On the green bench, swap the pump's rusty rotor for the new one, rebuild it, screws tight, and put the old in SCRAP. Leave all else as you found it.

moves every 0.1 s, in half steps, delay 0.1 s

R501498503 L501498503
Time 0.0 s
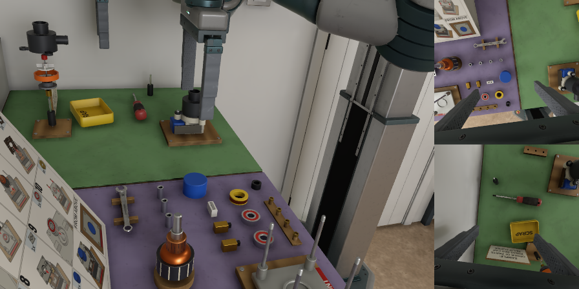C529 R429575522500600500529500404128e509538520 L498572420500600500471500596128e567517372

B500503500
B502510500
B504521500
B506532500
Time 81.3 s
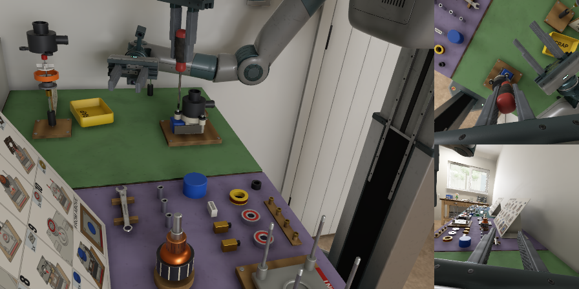C529 R456585464504500400400500496050e538587540 L487571483500600500422500563029e518507404

L502496496500658500500
L502496494500658500500e499484497
L504498495500658500500
L503498497500658500500
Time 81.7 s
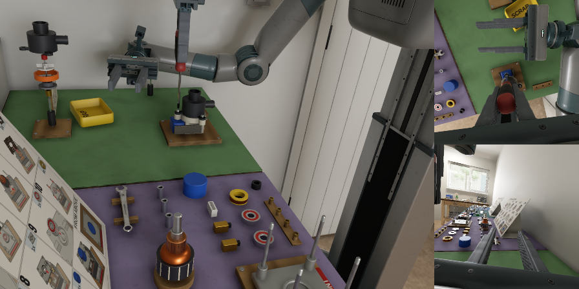C529 R456585464504500400400500496050e538587540 L487571483500600500495500600029e518505404

L502498496500658500500
L501498498500658500500e498488504
L501498498500658500500
L501498498500658500500
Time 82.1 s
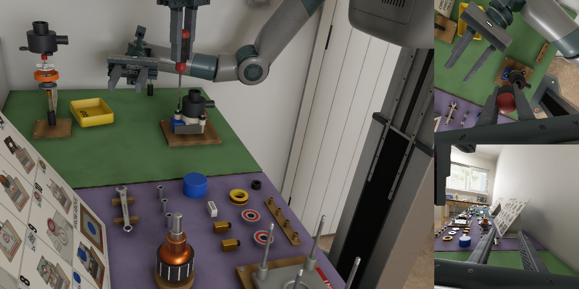C529 R456585464504500400400500496050e538587540 L487571483500600500572500569029e518503404

L501498498500658500500
L501498498500658500500e498490504
L502498501502658501500
L502496501502658501500
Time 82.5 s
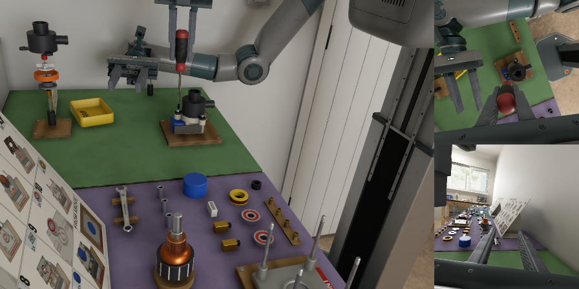C529 R456585464504500400400500496050e538586540 L487571483500600499600500492029e518501404

L502496501502658501500e498492504
L502496501500660500500
L502498501500660500500
L502498501500658500500
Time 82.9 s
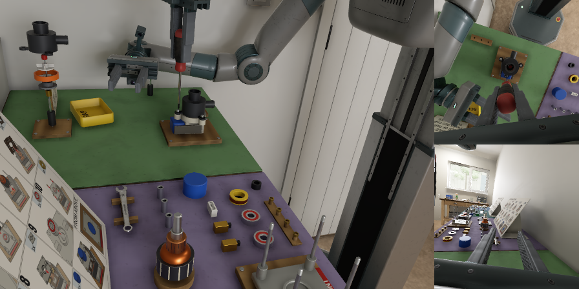C529 R456585464504500400400500496050e538586540 L486571483500600500559500420029e518500404

L503504499500632500500e500498500
L503514499502588501500
L503518499502518501500
L503514497500446500500
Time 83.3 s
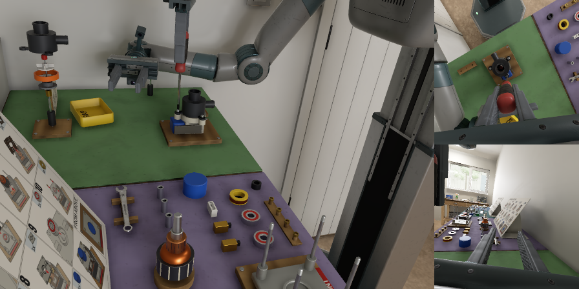C529 R456585464504500400400500496050e538586540 L486572483500600500489500401029e518499404

L503510497500390500500
L503508497500358500500e500514504
L503508497500346500500e501514503
L504508495500340500500e501510498
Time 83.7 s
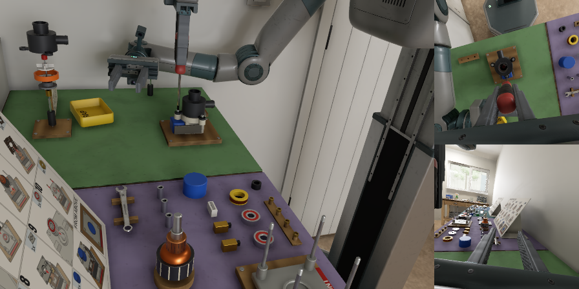C529 R456585464504500400400500496050e538586540 L486573483500600500528500404029e518501404

L504508495500340500500
L506508496500338500500
L506508496500340500500
L506508496500340500500
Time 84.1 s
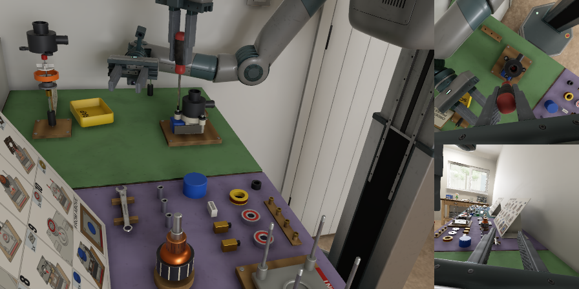C529 R456585464504500400400500496050e538587540 L486573483499600500590500457029e518501404

L505508498501340498500e503516499
L505508498501338498500
L505508498501338498500
L507508499500338500500
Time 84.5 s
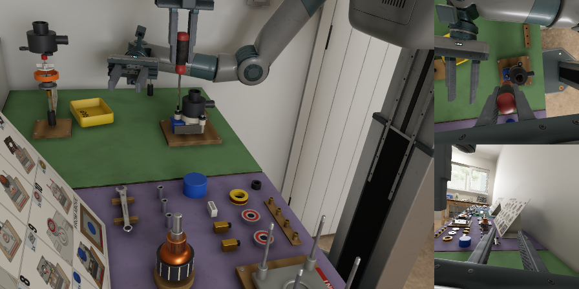C529 R456585464504500400400500496050e538587540 L487573483500600500592500540029e518503404

L506508500500340500500
L506508500500340500500e503524503
L504508500501340498500e503524503
L504508500503340499500e502524505
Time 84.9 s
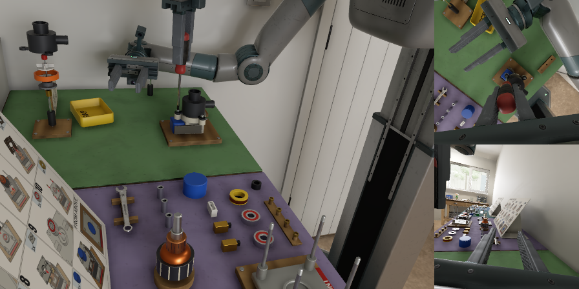C529 R456585464504500400400500496050e538586540 L487573483499600499530501595029e518506404

L504508500503338499500e502526505
L504508500500338500500e504524502
L504508502500338500500
L502508501501340498500
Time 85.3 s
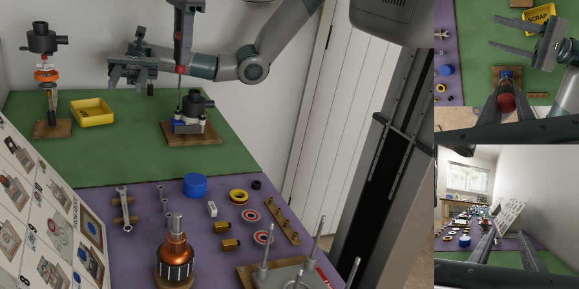C529 R456585464504500400400500496050e538586540 L487573483500600500448500585029e519508404

L503508499503340499500
L503508499502360501500
L503508499502404501500
hold
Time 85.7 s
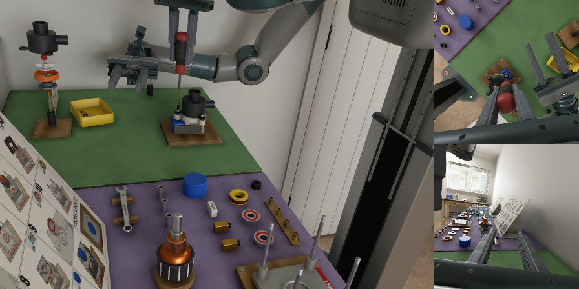C529 R456585464504500400400500496050e538587540 L487573483500600500402500519029e519512405

hold
hold
hold
hold
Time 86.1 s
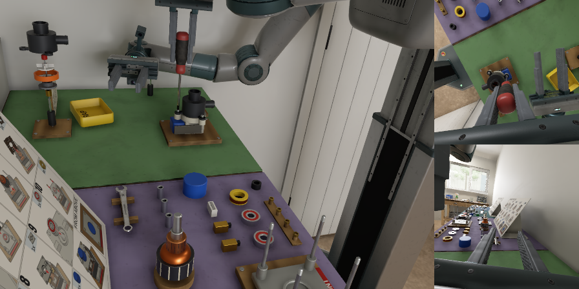C529 R456585464504500400400500496050e538587540 L487573483500600500400500498029e519514405

L503498499
L503488499500506500500e498488499
L504486500500546500500e494458493
L505486498500592500500e492446492
L506490496500632500500e493452495
L506494496501648498500e496466494
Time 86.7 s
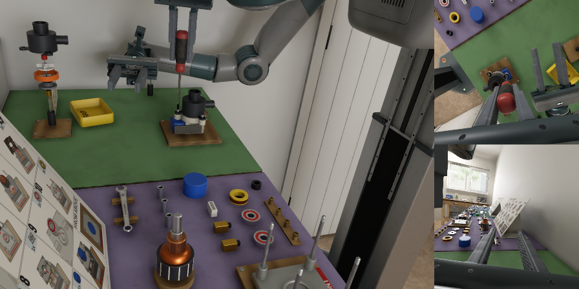C529 R455585464504500400400500496050e538587540 L487571484500600500401500516029e519509405

L506496496501656498500
L503498497500656500500
L503498497500658500500
L503498497500658500500e498488504
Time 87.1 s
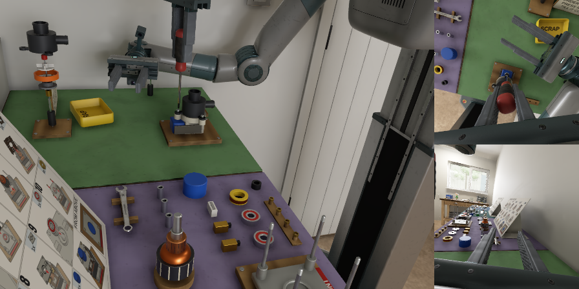C529 R456585464504500400400500496050e538587540 L487571483500600500443500583029e518505404

L502498496500658500500
L502496496500658500500
L502498496500658500500e499490502
L502498496500658500500
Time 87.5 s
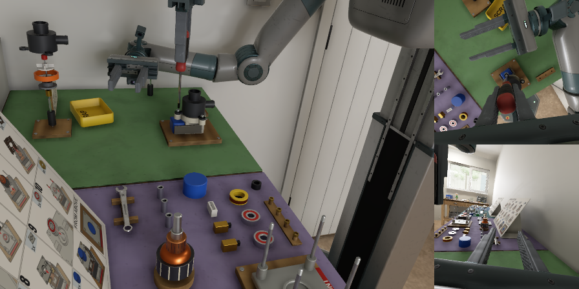C529 R456585464504500400400500496050e538586540 L487571483501600500525500597029e518503404

L502498496500658500500
L501498498500656500500
L501498498500654500500
L501498498500654500500
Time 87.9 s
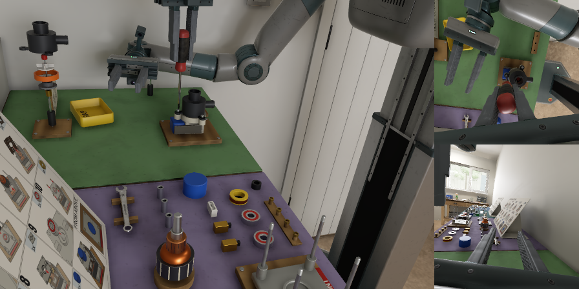C529 R456585464504500400400500496050e538586540 L487571483500600499589500546029e518502404

L503498499502656501500
L502496501502658501500
L502496501502658501500
L502496501500658500500
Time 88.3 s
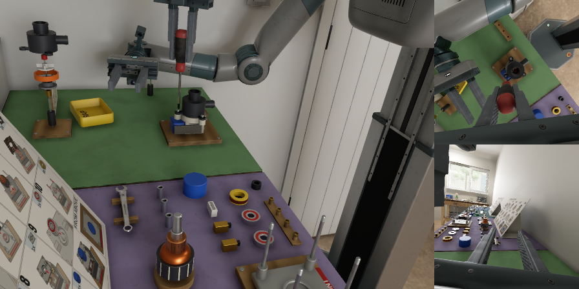C529 R456585464504500400400500496050e538586540 L487571483500600500593500465029e518501404

L502498501500658500500e499490502
L502498501500658500500
L502498501500656500500
L502506501502620501500
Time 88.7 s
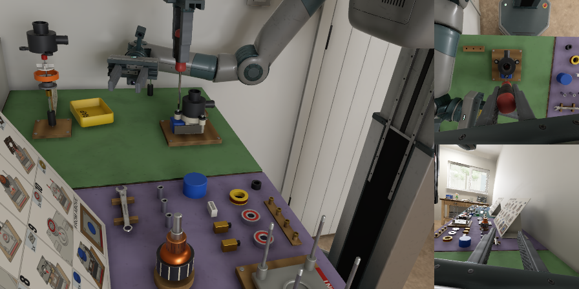C529 R456585464504500400400500496050e538587540 L486571483500600500535500406029e518500404

L504516500
L503518497502494501500
L503512497500428500500e500512504
L503510497500378500500e500514504
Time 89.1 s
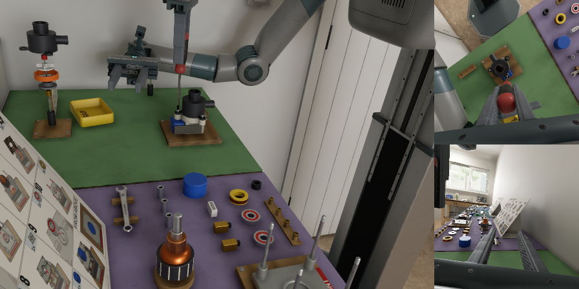C529 R456585464504500400400500496050e538587540 L486572483500600500487500401029e518500404

L503508497500354500500e500514504
L504508495500344500500e501516503
L504508495500342500500e501518503
L504508495500342500500e501518503
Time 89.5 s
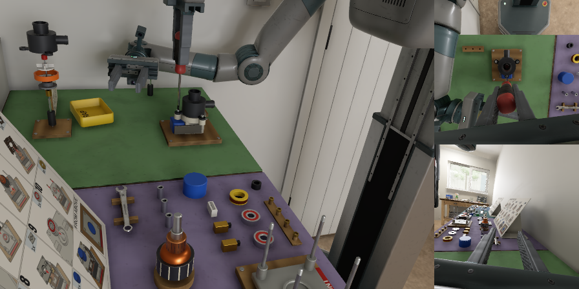C529 R456585464504500400400500496050e538586540 L486573483500600500552500415029e518501404

L504508495500342500500e501520503
L506508496500342500500e501520503
L506508496501340498500e501520503
L505508498501342498500e501506498
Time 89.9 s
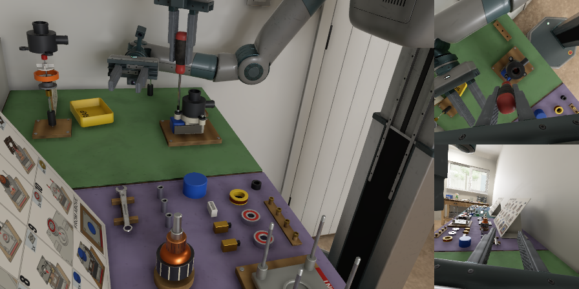C529 R456585464504500400400500496050e538586539 L487573483499600500598501482029e518503404

L505508498501342498500e501502498
L505508498500344500500
L507508499500344500500
L507508499501344498500
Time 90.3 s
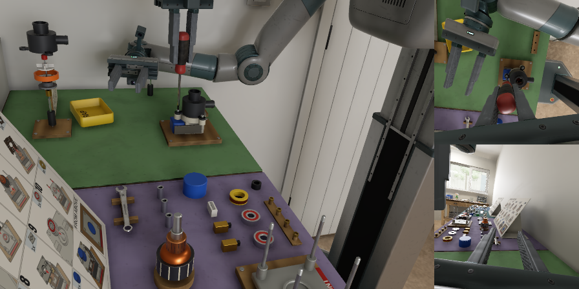C529 R456585464504500400400500496050e538586540 L487573483500600500579500561029e518503404

L504508500501342498500e502524505
L504508500501342498500e502522505
L504508502501342498500e502520505
L504508502500342500500e503522503
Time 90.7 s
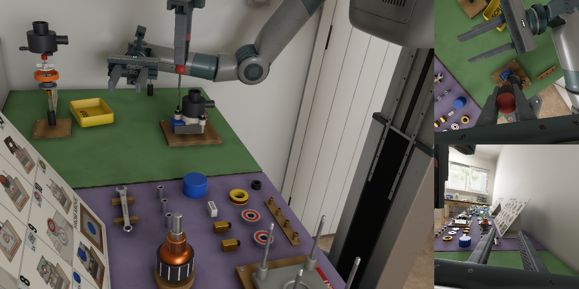C529 R456585464504500400400500496050e538586540 L487573483500600500508500600029e518505404

L504508502502340501500e502526505
L504508502502340501500e504526502
L502508501502340501500e504526502
L502508501502342501500
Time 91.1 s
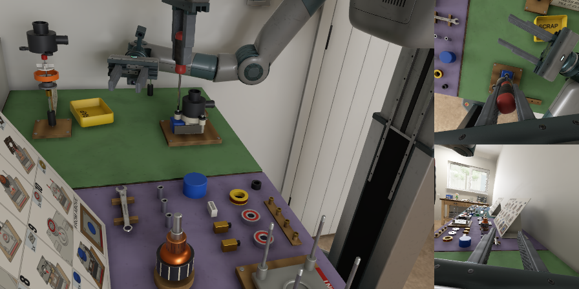C529 R456585464504500400400500496050e538586540 L487573483500600499431500573029e518508405

L501508498502370501500
L503508499502416501500
hold
hold
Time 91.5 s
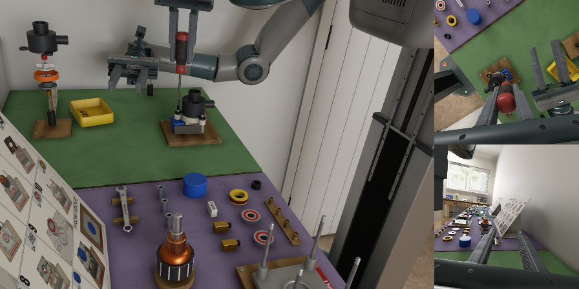C529 R456585464504500400400500496050e538586540 L487573483500600500400500509029e519511405

hold
hold
L503506499
L503496499501498498500
L503486499501506498500
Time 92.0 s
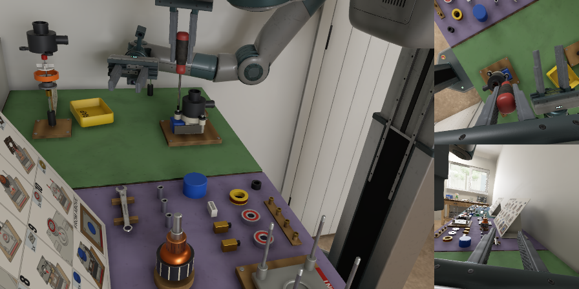C529 R456585464504500400400500496050e538586540 L487573483500600500400500503029e519511405

L502482501500544500500
L502478501500590500500
L503482503500628500500e496472505
L502486505500648500500e495470507
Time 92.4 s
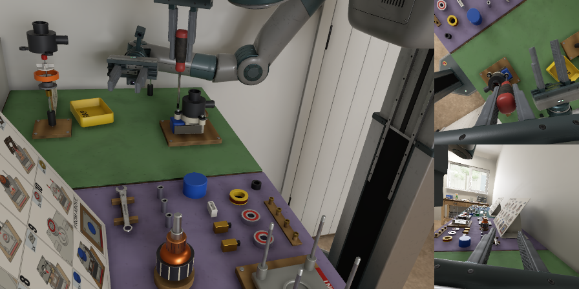C529 R455585464504500400400500496050e538587540 L487571484500600500402500520029e519510405

L501490507500654500500e495476511
L498494510500656500500e497482512
L499494513500656500500e496480514
L498494514500656500500
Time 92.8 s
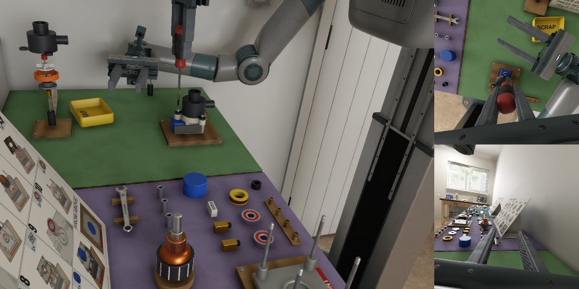C529 R456585464504500400400500496050e538586540 L487569485500600500447500585029e518506406

L501494518500656500500
L502494520500656500500
L505496524500656500500
L505496524500656500500e498486525
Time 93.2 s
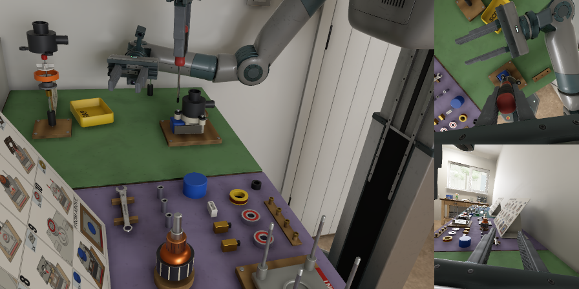C529 R456585464504500400400500496050e538587540 L486569488500600500527500596029e517503409

L510496524500656500500e498488525
L511496524500656500500e498486525
L518498525502656501500e498490521
L521498522502656501500
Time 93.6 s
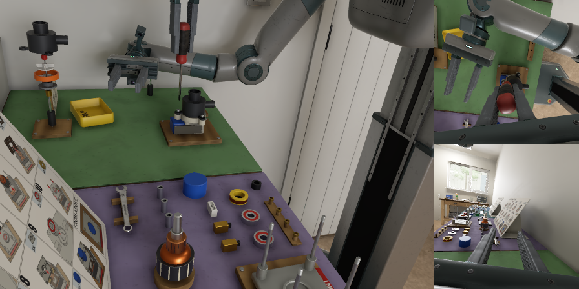C529 R456585464504500400400500496050e538586540 L487569492500600499590500544029e517501413

L523498518502656501500
L525498517500656500500
L527500513500656500500
L528500512500656500500e500492506
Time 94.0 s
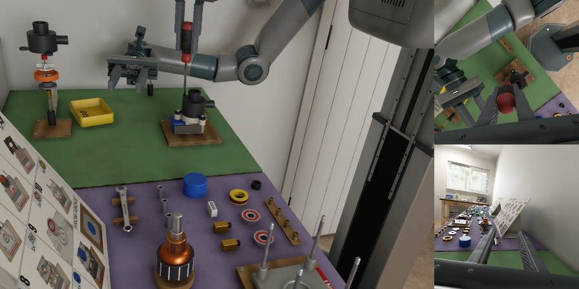C529 R456585464504500400400500496050e538587540 L490569495500600500593500462029e517500414

L525500508500656500500
L524500506500656500500
L523500503500656500500
L523500501500656500500
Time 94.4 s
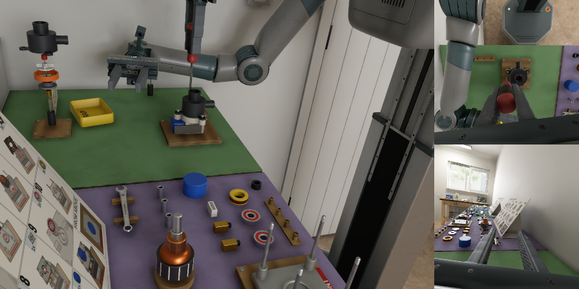C529 R456585464504500400400500496050e538587540 L493569497500600500534500406029e517499415

L520500500500656500500e500494494
L518500499501656498500e500492494
L514498497501656498500
L513498499501650498500
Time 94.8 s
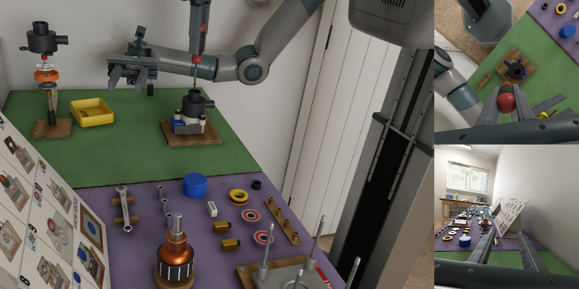C529 R456585464504500400400500496050e538587540 L496570497500600500452500412029e517498415

L510498498500610500500
L507498499500564500500
hold
hold
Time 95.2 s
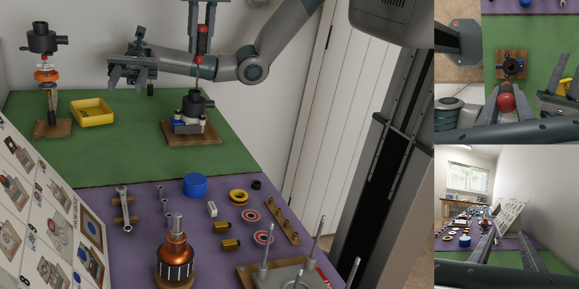C529 R456585464504500400400500496050e538587540 L497570497500600500408500460029e517498414

hold
L503496499502502501500
hold
hold
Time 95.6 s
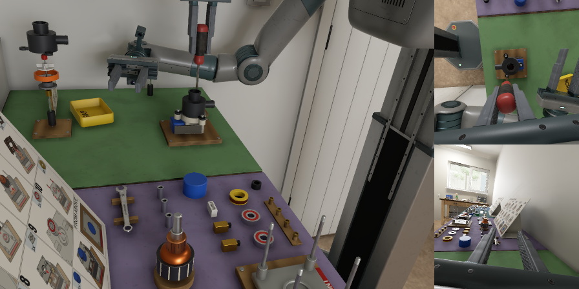C529 R456585464504500400400500496050e538587540 L497570497500600500407500464029e517498414

L502506496
L502514496499500502500
L502520496
L503520499
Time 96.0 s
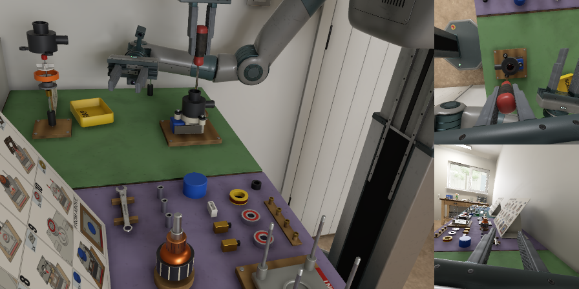C529 R456585464504500400400500496050e538587540 L497571497500600500407500464029e517498414

L504518500
L503516499500492500500
L503512499500452500500
L501512498500406500500e501512503
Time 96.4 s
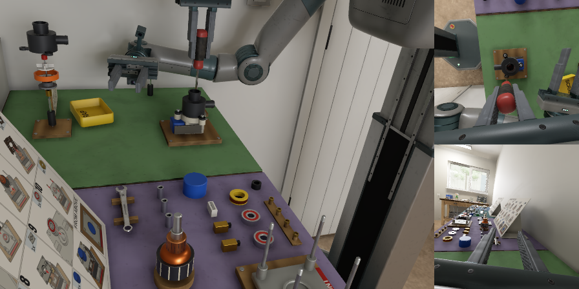C529 R456585464504500400400500496050e538587540 L497573497500600500407500462029e517500414

L501512498500368500500e501514503
L500512496500350500500e501516503
L502512496500344500500e501520503
L502512494500342500500e502520496
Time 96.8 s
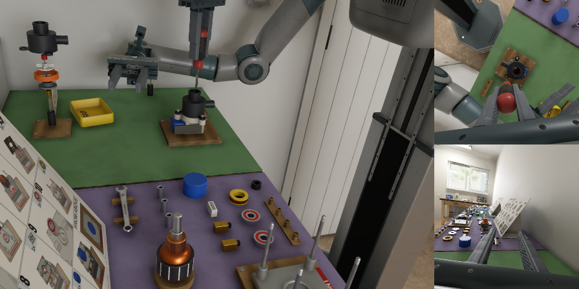C529 R456585464504500400400500496050e538586539 L497573497500600500450500413029e517501415

L502512494500340500500e502522501
L502512494500340500500e502522501
L502512494500340500500e502520501
L504510495500340500500e502520501
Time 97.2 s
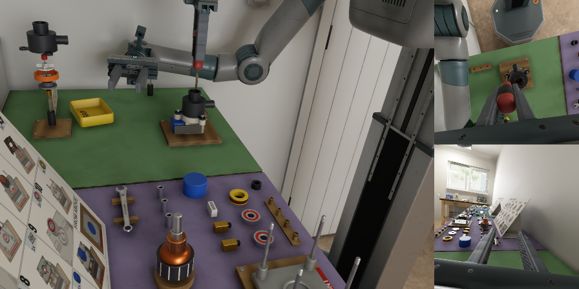C529 R456585464504500400400500496050e538586539 L497573497500600500532500405029e517503414

L504510495500340500500e502522501
L504510495500342500500e503524499
L504510495501342498500e503524499
L504510495501340498500
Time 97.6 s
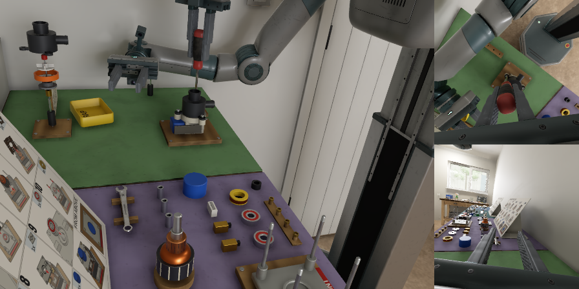C529 R456585464504500400400500496050e538586539 L497573496500600500592500462029e518505414

L506510496500340500500
L505510498500340500500
L505510498500340500500
L505510498501340498500e504528500
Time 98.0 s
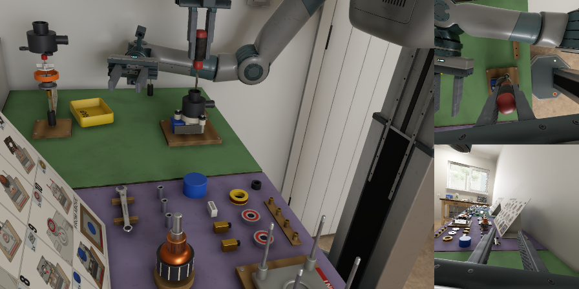C529 R456585464504500400400500496050e538586539 L497573496500600500590500544029e518508414

L505510498501340498500
L504510500501340498500
L504510500501340498500
L504510500500342500500
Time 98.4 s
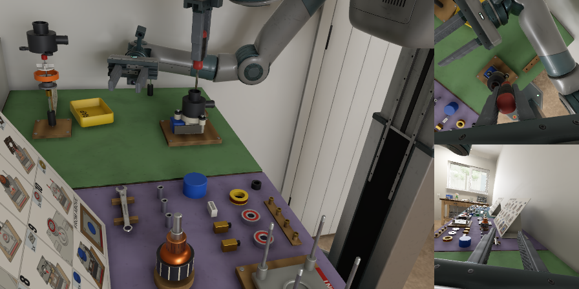C529 R456585464504500400400500496050e538586539 L497573496500600500526500597029e518511414

L504510500500342500500e507534503
L503510499500340500500e507532503
L503510499500340500500
L503510499500340500500
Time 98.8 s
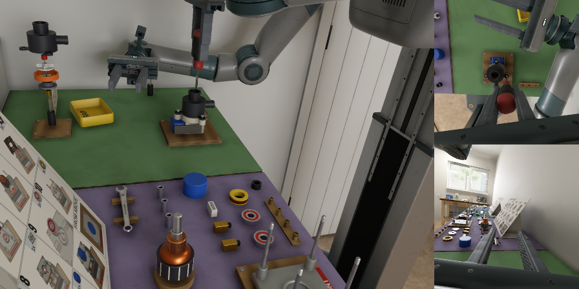C529 R456585464504500400400500496050e538586540 L498573497500600500444500583029e519515415

L503510499500342500500
L503510499500374500500
L502510496500420500500
hold
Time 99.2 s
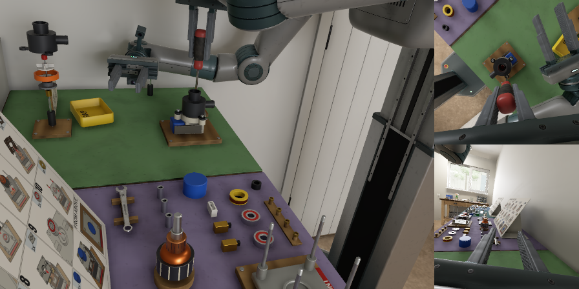C529 R456585464504500400400500496050e538586540 L498573497499600500402500520029e521520417

hold
hold
L503510497500498500500
hold
hold
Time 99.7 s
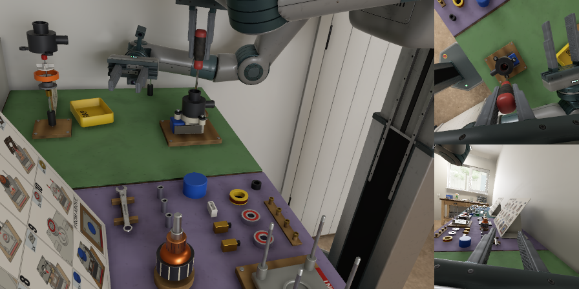C529 R456585464504500400400500496050e538586539 L497573497500600500401500510029e521522417

L503498497e497490497
L503488499500508500500e491464490
L503486499500548500500e480414485
L503486497500594500500e478390480
